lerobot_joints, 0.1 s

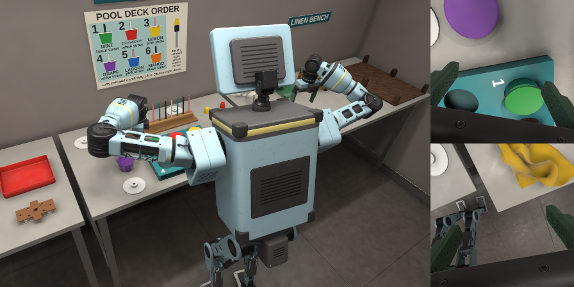R joints 143 85 -97 124 107 -109 41, 332 -413 264, 0 0 -100, 0 -100 0, 110. L joints 133 72 -117 113 -86 82 -68, 426 394 121, 1 0 -100, 96 -29 1, 110. Torso joints 457. Base. Camera -726 571 1086, 69 -34 -64, -38 -92 9
{"right_j1.pos": 142.5, "right_j2.pos": 85.1, "right_j3.pos": -96.8, "right_j4.pos": 123.7, "right_j5.pos": 106.8, "right_j6.pos": -109.3, "right_j7.pos": 41.2, "right_grip.pos": 100, "left_j1.pos": 132.9, "left_j2.pos": 72.4, "left_j3.pos": -117.4, "left_j4.pos": 113.1, "left_j5.pos": -86.4, "left_j6.pos": 81.6, "left_j7.pos": -67.9, "left_grip.pos": 100, "t1.pos": 456.8, "forward.pos": 0.0, "left.pos": 0.0, "turn_left.pos": 0.0}

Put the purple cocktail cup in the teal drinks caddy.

{"right_j1.pos": 142.5, "right_j2.pos": 85.1, "right_j3.pos": -96.8, "right_j4.pos": 123.7, "right_j5.pos": 106.8, "right_j6.pos": -109.3, "right_j7.pos": 41.2, "right_grip.pos": 100, "left_j1.pos": 132.9, "left_j2.pos": 80.9, "left_j3.pos": -117.0, "left_j4.pos": 113.1, "left_j5.pos": -88.8, "left_j6.pos": 83.9, "left_j7.pos": -74.4, "left_grip.pos": 100, "t1.pos": 456.8, "forward.pos": 0.0, "left.pos": 0.0, "turn_left.pos": 0.0}
